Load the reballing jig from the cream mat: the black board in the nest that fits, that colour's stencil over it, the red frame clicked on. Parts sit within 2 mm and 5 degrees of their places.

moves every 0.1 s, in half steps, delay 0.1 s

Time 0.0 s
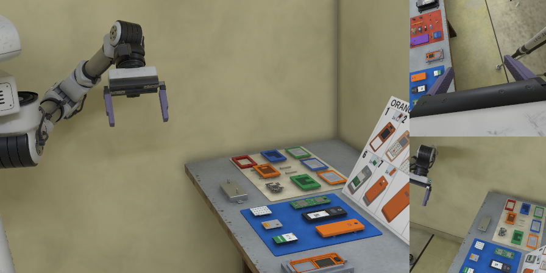C518 R459597569512574434403496477110e395602659

hold
B503497500
B510490500
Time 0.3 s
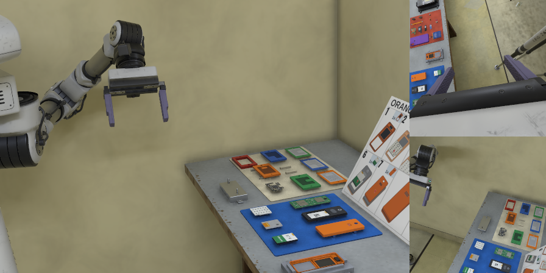C518 R459597569512574434403496477110e395602658

B520481500
B528472500
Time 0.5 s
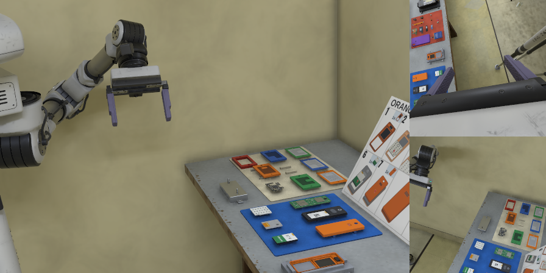C518 R464596568513574434403496477110e400602657

B533467500
B534466500
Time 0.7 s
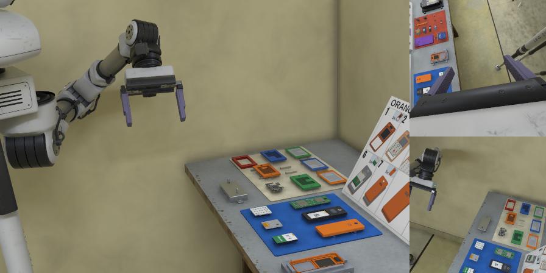C518 R475597566512574434403496477110e410602655

B531469500
B526475500
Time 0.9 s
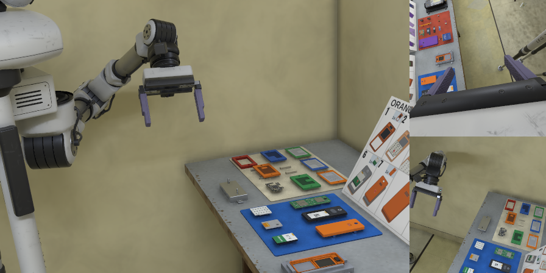C518 R485597564512574434403495477110e420602653

B517483500
B508492500
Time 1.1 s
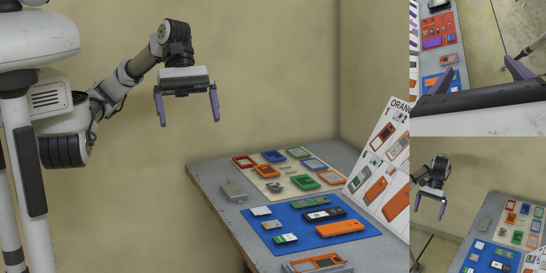C518 R491597563512574434403495477110e426602652

hold
hold
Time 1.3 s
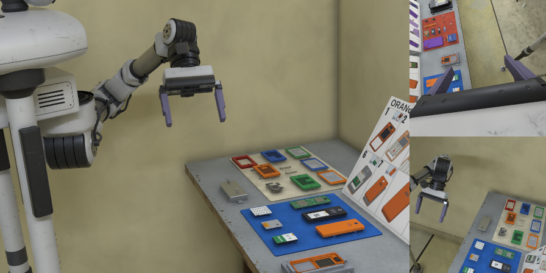C518 R491597563512574434403495477110e426602652

hold
hold
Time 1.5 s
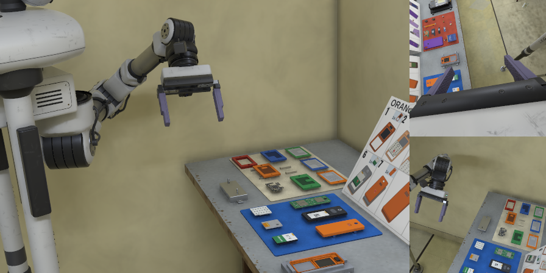C518 R490597563512574434403495477110e426602652

hold
hold
R505506514500490500460
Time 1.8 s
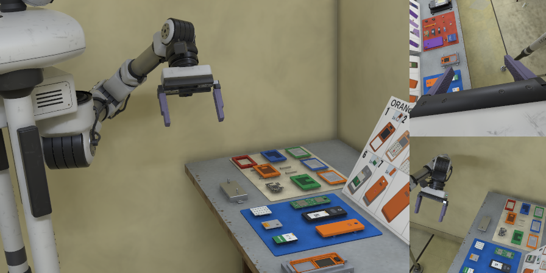C518 R491597563512574434403495477110e426602652

R512516531500476500460
R525528555503456500460
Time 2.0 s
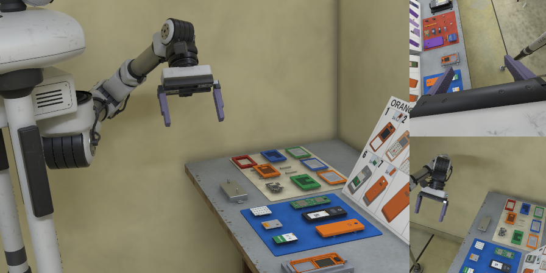C518 R492598565516574434404495472110e422603652

R532538575503440500463
R535544585503430500500
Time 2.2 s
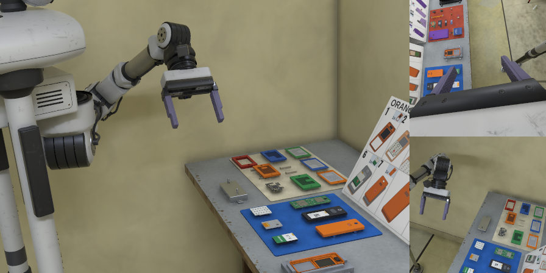C518 R495601571528575439411496455083e412604652

R535546587502428501500
R537544589502428501500
